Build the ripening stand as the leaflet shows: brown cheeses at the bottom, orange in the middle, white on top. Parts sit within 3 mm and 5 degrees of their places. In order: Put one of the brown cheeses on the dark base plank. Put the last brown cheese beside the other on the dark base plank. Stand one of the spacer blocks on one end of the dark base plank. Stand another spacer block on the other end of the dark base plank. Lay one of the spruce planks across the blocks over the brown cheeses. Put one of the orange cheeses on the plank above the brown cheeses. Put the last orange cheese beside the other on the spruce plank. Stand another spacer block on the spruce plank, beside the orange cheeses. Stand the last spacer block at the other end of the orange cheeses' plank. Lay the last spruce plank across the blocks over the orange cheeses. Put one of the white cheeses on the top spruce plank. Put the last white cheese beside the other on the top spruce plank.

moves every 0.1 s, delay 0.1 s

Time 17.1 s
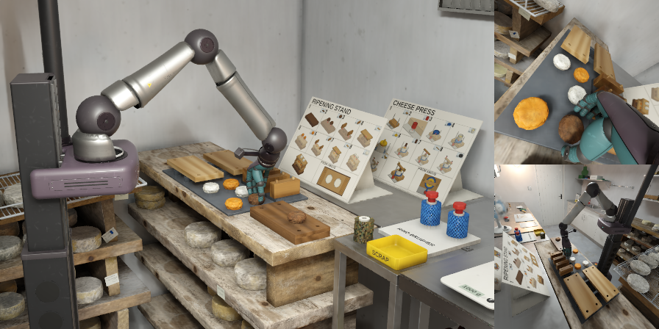C518 R505687751500600500465500594064t515507624i521587626m504586625r488587622l472589609e465564717

hold
hold
hold
Rt500506500i500496500m500494500r500494500l500493500
Rt500511500i500490500m500489500r500489500l500489500
Rt500505500i500490500m500495500r500494500l500496500
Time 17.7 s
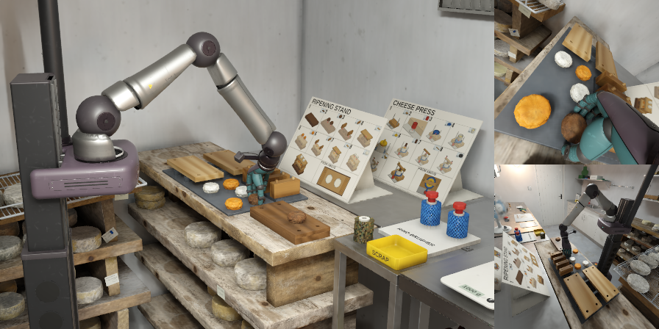C518 R505689751500600500466500594058t515510624i521584626m504583626r488583622l472584609e466566717

Rt500504500i500496500m500498500r500495500l500497500
Rt500501500m500499500r500495500l500495500
Rt501507499i500498499m500497499
R499498499i500497499
R499493499t500508499i500495499m500496499r500498500l500498500
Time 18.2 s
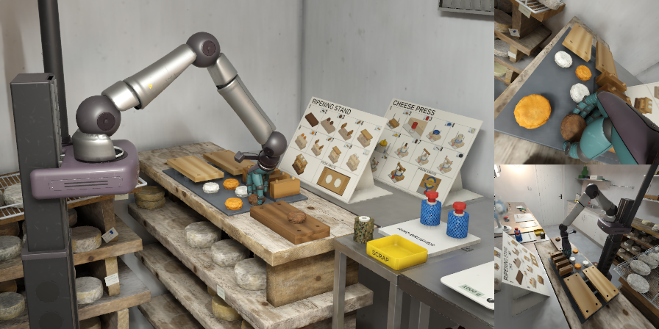C518 R505689751500600500466500594049t515515624i521579625m504578625r488574622l472575609e466566717

R499486499
R500475499
R500467497
R505461488
R511461477
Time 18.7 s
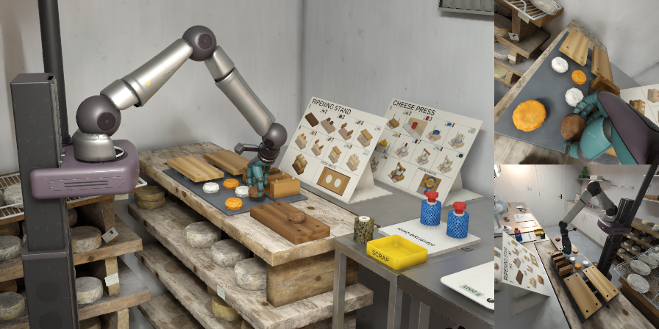C518 R505681751500600500465500594048t515515624i521578625m504578625r488572622l472574609e464562717

R519471462
R524485452
R527499446e521509474
R528508445
R526514448
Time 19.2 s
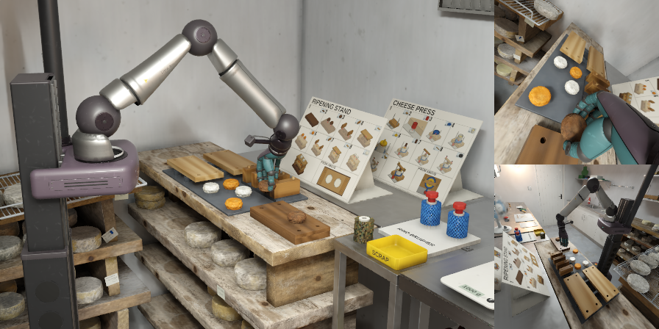C518 R514673734500600500466500594048t515515624i521578625m504578625r488572622l472574609e465557709

R523516454
R517517465
R512516475
R506511485
hold
